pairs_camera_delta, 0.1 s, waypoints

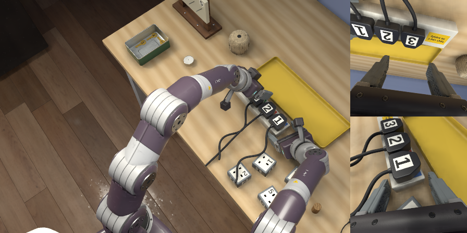R 348 49 1365, -19 -35 92, 91 -42 3, 76. L 268 -97 1340, 58 6 82, -55 -71 44, 75. Camera 1293, -12 -45 -88

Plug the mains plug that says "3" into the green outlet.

R: position x=-3 y=+0 z=-22 rotation rx=-0.2 ry=+0.1 rz=+0.0 | L: position x=-22 y=-15 z=-51 rotation rx=-0.1 ry=-0.4 rz=-0.2 grip=+7
